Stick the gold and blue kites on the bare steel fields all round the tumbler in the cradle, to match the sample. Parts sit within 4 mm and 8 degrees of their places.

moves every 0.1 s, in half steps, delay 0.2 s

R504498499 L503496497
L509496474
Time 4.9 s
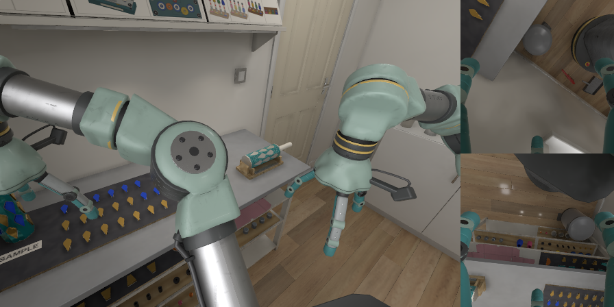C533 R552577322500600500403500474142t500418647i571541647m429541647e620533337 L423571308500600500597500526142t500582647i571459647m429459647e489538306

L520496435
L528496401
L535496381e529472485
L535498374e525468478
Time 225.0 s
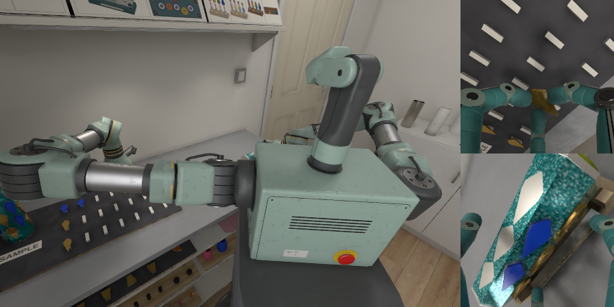C533 R556641473461577551547564439139t500421646i566539646m434539646e637563424 L410635400499600499598501519020t500521633i514492632m485492632e409563329

R623440567484500488500e542454466 L654472579502542499500t500492495m502504498
R628454582484500488500e539490478 L654476579500542500500
R628470591483500491500 L654478581500542500500
R627480595483500491500 L654480581500542500500
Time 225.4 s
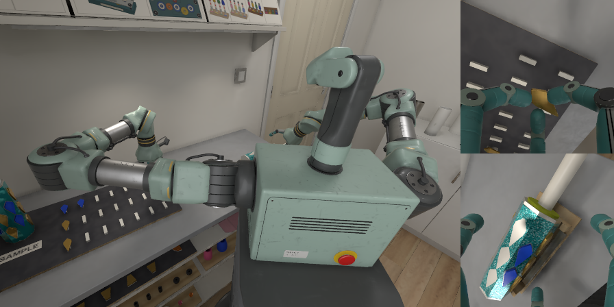C533 R573630480467583545551556435139t500423646i567539647m433539647e644550418 L434630414500600500600500495020t500521633i514492632m485492632e407571346

R628488597482500489500 L654482581500542500500e560554676
R625492596484498488500 L654484579500542500500e573536670
R614494586486498490500 L646484575502540499500e581516657
R604496579489498491500 L639486571502538499500e587500643
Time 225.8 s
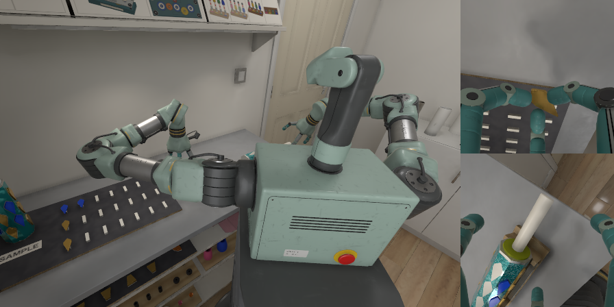C533 R594627496472589537553546429138t500423646i567539647m433539647e648554417 L459627427500600500596500472020t500521633i514492632m485492632e412585373

R578498558491500492500 L638490569500538500500
R545496532 L643490571500540500500
L649494576499542498500
L653494577501542498500e622478613
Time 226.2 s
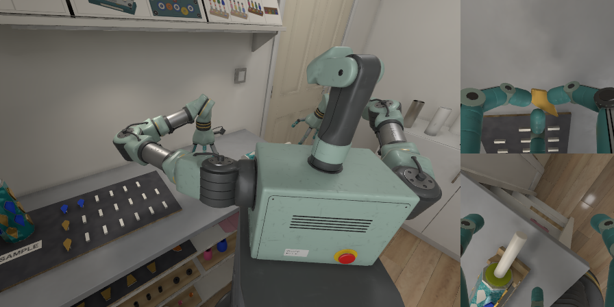C533 R609627509476592530556538426138t500423646i567539647m433539647e641561422 L482626440499600500587500451020t500521633i514492632m485492632e425586397

L654498579502542499500e632480604
L654500579502542499500
L654504579502544499500
L652510579502544499500
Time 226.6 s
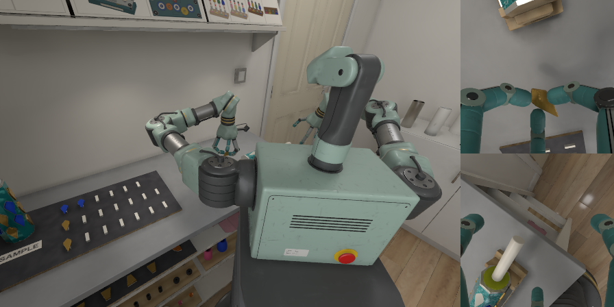C533 R611627510477593530556537426138t500423646i567539647m433539647e639562423 L506626453500600499573500432020t500521633i514492632m485492632e444583416

R501498496 L641518572502540499500
L622528563502536499500
L587526545502526499500
L549518525
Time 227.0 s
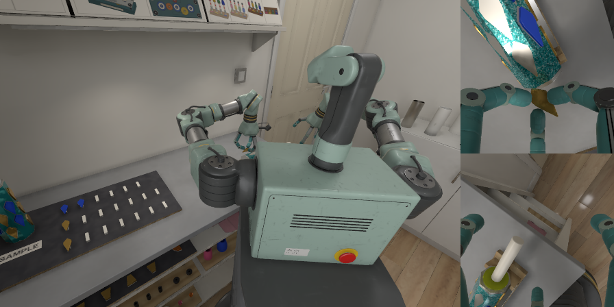C533 R611627510477593530556537426138t500423646i567539647m433539647e639562423 L530628466499600499555500417020t500521633i514492632m485492632e468580429

hold
L502502499501502498500
hold
hold
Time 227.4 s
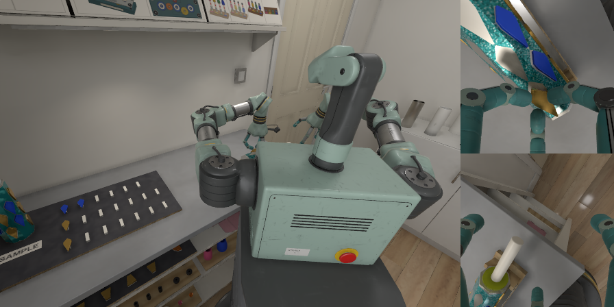C533 R611627510477593530556538426138t500423646i567539647m433539647e639562423 L539631471499600500548500412020t500521633i514492632m485492632e480580432

hold
hold
hold
R496498495 L498496499
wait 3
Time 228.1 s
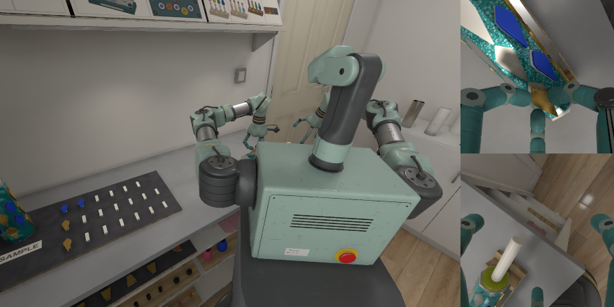C533 R611627510477593530556538426138t500423646i567539647m433539647e639562423 L539631471500600500548500412020t500521633i514492632m485492632e480581432

L497500497e504508501
L498512499500502500500e506518500
L496524501500504500500
L497528503
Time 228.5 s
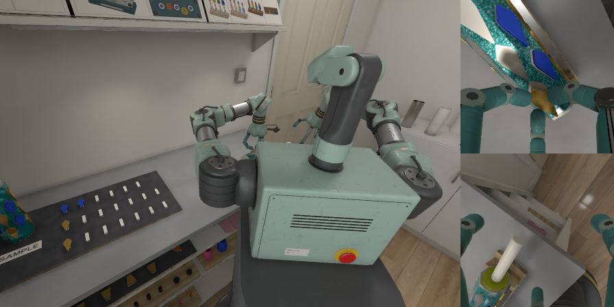C533 R611627510477593530556538426138t500423646i567539647m433539647e639562423 L538631471500600500548500412020t500521633i514492632m485492632e480581432

L498526501
L498518499
hold
hold
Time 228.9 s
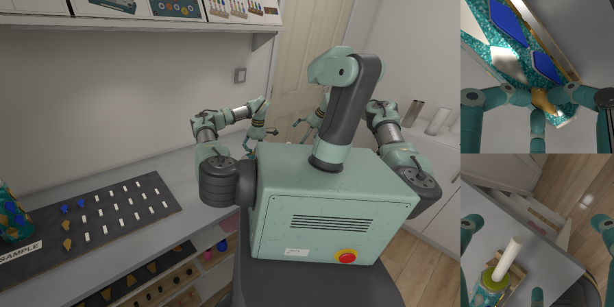C533 R611627510477593530556538426138t500423646i567539647m433539647e639562423 L538635472500600500546500411020t500521633i514492632m485492632e480584432

L499508498501500502500
hold
hold
L498506499t500496498i499503499m501503499
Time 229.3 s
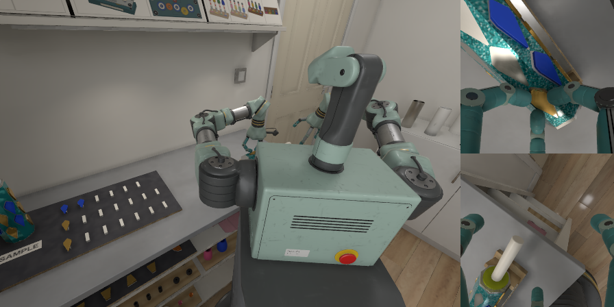C533 R611627510477593530556538426138t500423646i567539647m433539647e639562423 L538635471500600500546500411021t500521632i514492632m485492632e480584432

L498504499t500500501i499500500m501500500
L498500499t500502500i501499500m499499500
L498494499t500503500i503498500m497498500
L498486499t500505500i504498500m496498500
L496476495t500508501i509495500m492495500
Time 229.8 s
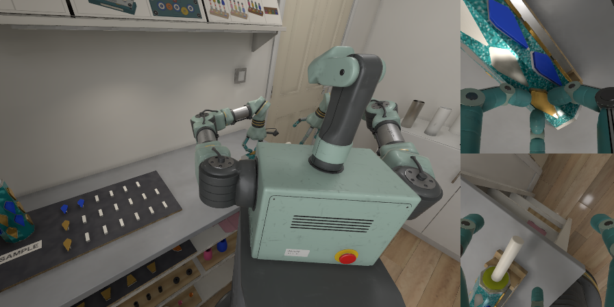C533 R611627510477593530556538426138t500423646i567539647m433539647e639562423 L538636472500600500546500411022t500522632i515492632m485491632e480584432

L482470482500496500500i509495500m492495500
L461466468500492500500t500503500
L425470446500482500500
L393474424500472500500t500499500e384506462
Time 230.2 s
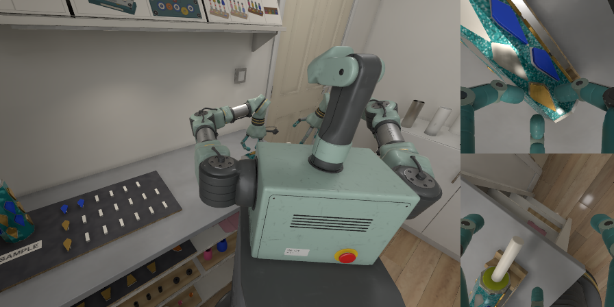C533 R611627510477593530556538426138t500423646i567539647m433539647e639562423 L537633471499600500547500412040t500530633i523487632m477487632e479582432

L369480406499464498500e362516446
L357486395499458498500e353520430
L352490392500458500500e355520417
L352494391498456501500
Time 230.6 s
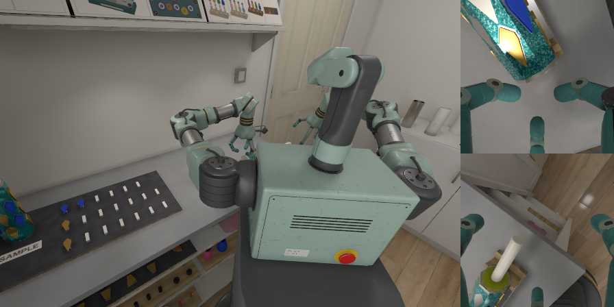C533 R611627510477593530556538426138t500423646i567539647m433539647e639562423 L520629459500600501560501420043t500529632i525486632m475486632e462582427

L352498391498458501500
L352500391498456501500
L352504391498458501500
L352504391498458501500
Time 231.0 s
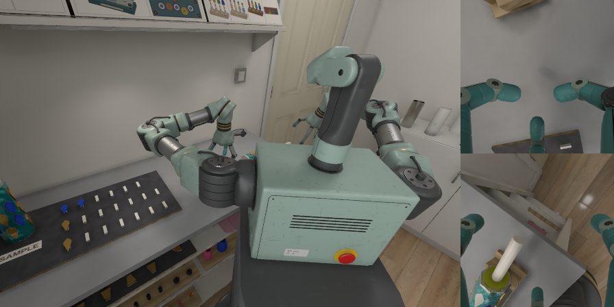C533 R611627510477593530556538426138t500423646i567539647m433539647e639562423 L496628442500600501577500436042t500529633i525486632m475486632e438585411

L354506390498458501500
L354506392498458501500
L356508391498458501500
L354508392499458502500
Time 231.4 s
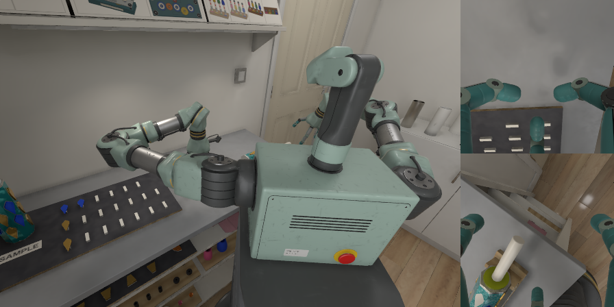C533 R611627510477593530556537426138t500423646i567539647m433539647e639562423 L472630424501600501590500456042t500529633i525486632m475485632e418585386

L354510392501458502500
L354512392501456502500
L356514391500456500500
L356514391500456500500
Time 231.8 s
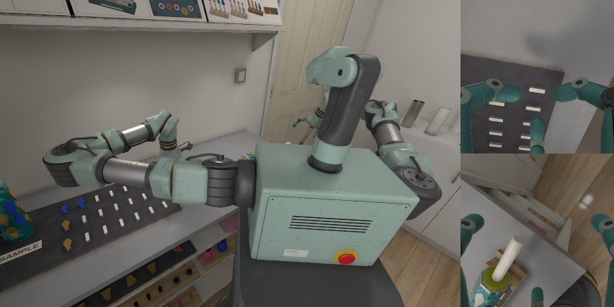C533 R610627510477593530556537426138t500423646i567539647m433539647e639562423 L448632407500600500598500479042t500529633i525486632m475485632e408576354

L356516391500458500500e530442353
L354520392501458502500e535458374
L355524394501458502500e534474393
L355526394501458502500e532484413
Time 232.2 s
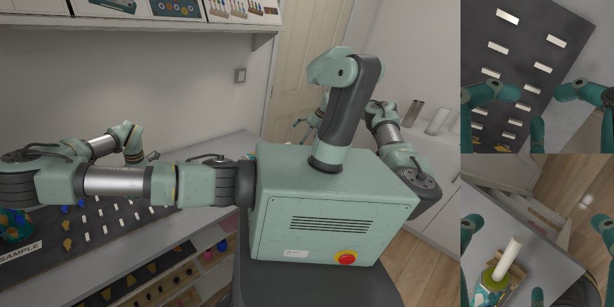C533 R611627510477593530556538426138t500423646i567539647m433539647e639562423 L425635390501600500600499503043t500529633i525486632m475485632e410563324

L357530393500458500500e527494431
L359536393500458500500e520504450
L361546394498458501500e512516465
L367554399499458502500
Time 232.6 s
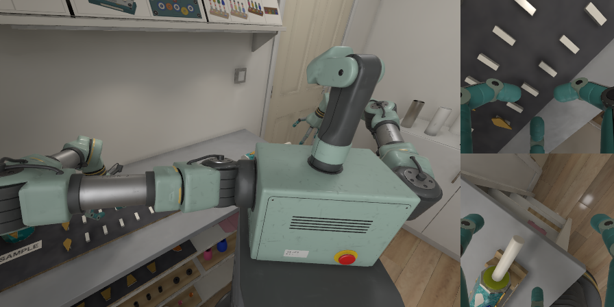C533 R611627510477593530556538426138t500423646i567539647m433539647e639562423 L401640373501600500596499526042t500529633i525486632m475485632e415559308

L386566414499462502500
L413572433499466502500
L447556458
L475530478501488502500
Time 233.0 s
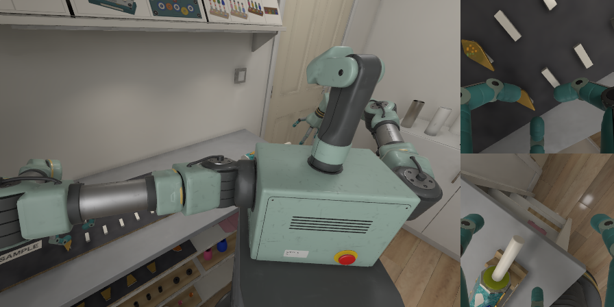C533 R610627510477593530556537426138t500423646i567539647m433539647e638562423 L380649357501600500588499547042t500529633i525486632m475485632e417563303

L493510492501496502500
hold
hold
hold
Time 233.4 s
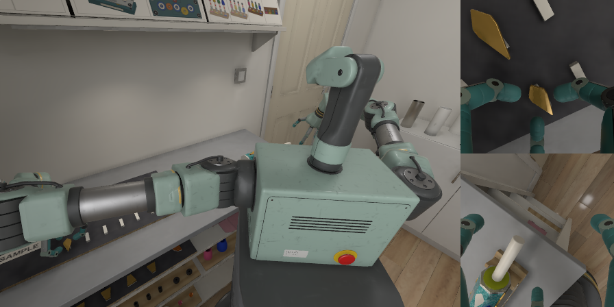C533 R610627510477593530556537426138t500423646i567539647m433539647e638563423 L375655354500600500584500554042t500529633i525486632m475485632e416566304

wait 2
L504496499
hold
L504496499
hold
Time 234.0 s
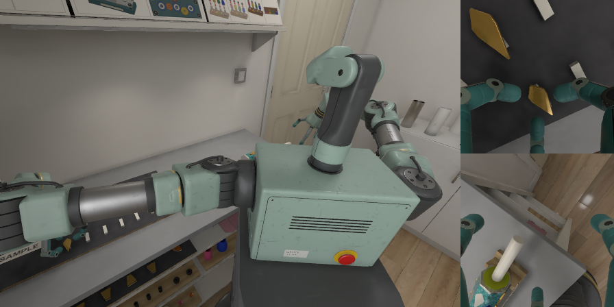C533 R610627510477593530556537426138t500423646i567539647m433539647e638563423 L376655354500600500584500554042t500529633i525486632m475485632e416566304

hold
L500502500t500494500i496502500m504502500
L500506500
Li496502500
Lt500497500i496502500m504502500
Lt500498500i496502500m504502500
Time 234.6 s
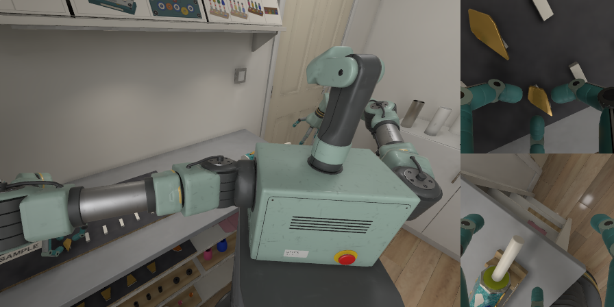C533 R611627510477593530556537426138t500423646i567539647m433539647e638563423 L376656354500600500584500554036t500525633i523487633m477487632e416567304

Lt500497500i496502500m504502500
Lt500497500i496503500m504503500
Lt500497500i496503500m504503500
Lt500497500i496503500m504503500
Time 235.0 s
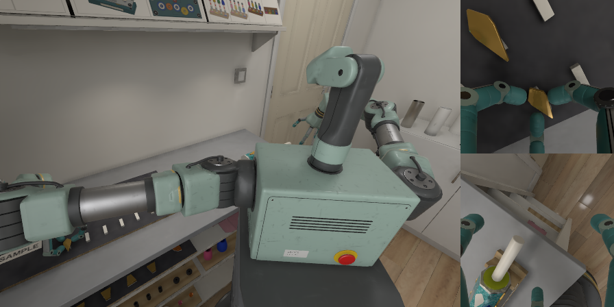C533 R610627510477593530556537426138t500423646i567539647m433539647e638563423 L375656354500600500584500554027t500522633i519489633m482489632e416567304

Lt500496500i499500500m499500500
Lt500500499i499501499m501501499
Lt500498498i496503497m504503497
Lt500497497i493505495m507505495
hold
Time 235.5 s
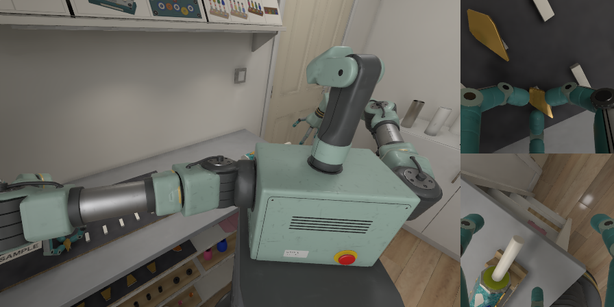C533 R611627510477593530556537426138t500423646i567539647m433539647e638563423 L375656354500600500584500554022t500519633i516490633m484490633e416567304

Lm506505496
Lt500495497m504504498
L504486501i496504497
L512466505500504500500m503504498
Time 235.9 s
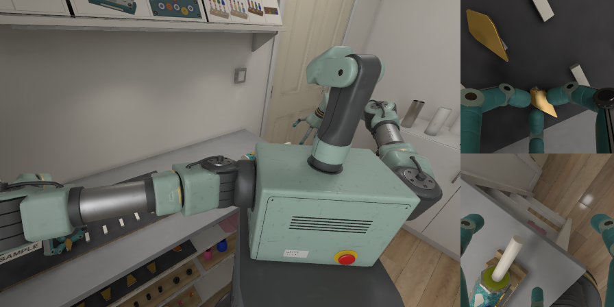C533 R611627510477593530556537426138t500423646i567539647m433539647e638563423 L376656354500600500584500554020t500520633i514491632m486491631e416567304

L533442519500510500500e508476491
L562424540500520500500e508468493
L592420562500528500500e506464500
L611424577500534500500e500464515
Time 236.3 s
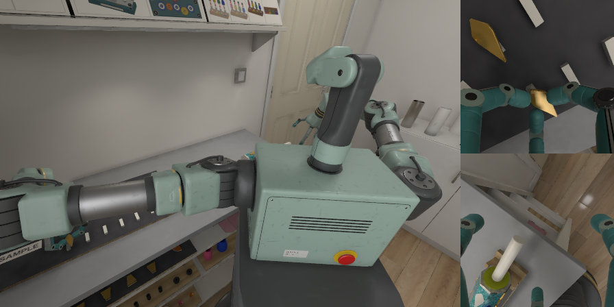C533 R610627510477593530556537426138t500423646i567539647m433539647e638563423 L378651356500600500586500551020t500520633i514491632m486491632e416565304

L627436587500536500500t500494496i497505497m502504498e493476525
L632446591500536500500
L637454594500536500500
L637460594500536500500
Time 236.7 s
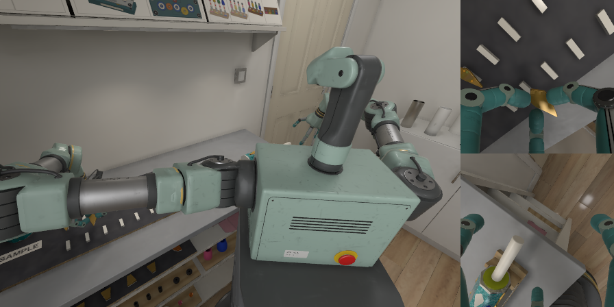C533 R611627510477593530556537426138t500423646i567539647m433539647e638563423 L396640369500600500594500534020t500520633i514491632m486491632e417559304

L640466595501538498500e467520590
L640470595501538498500e464534607
L642472595501538498500e465546624
L640474595500536500500i498506498m501505499
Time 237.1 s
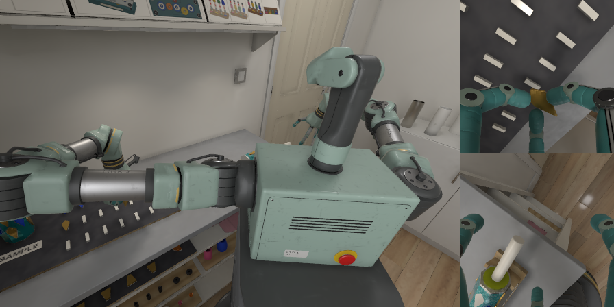C533 R611627510477593530556537426138t500423646i567539647m433539647e638563423 L418634385500600500599500514020t500520633i514491632m486491632e413559314

L642476595500536500500
L642478597500536500500
L642480597501536498500
L642482597501536498500e528600703
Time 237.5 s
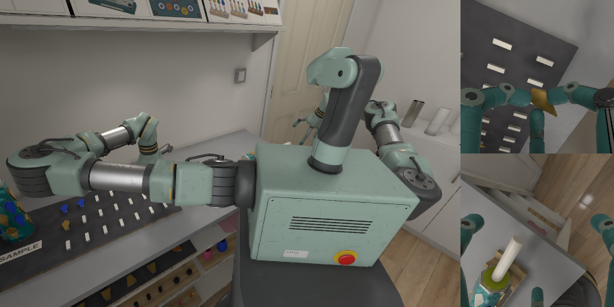C533 R611627510477593530556537426138t500423646i567539647m433539647e638563423 L440630401499600500600501494020t500521633i515492632m486492632e408567335

L642484597502536499500e552582706
L642484597500538500500
L644486596500538500500
L645486598500538500500
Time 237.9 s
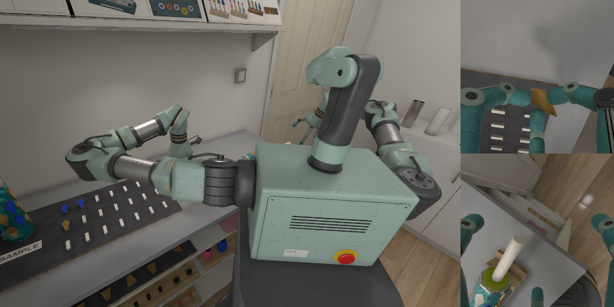C533 R610627510477593530556537426138t500423646i567539647m433539647e639562423 L462628417500600500596500474020t500521633i515492632m486492633e410582367

L644488596502538499500
L642490597502538499500e618488646
L642492597502536499500
L642494597502536501500
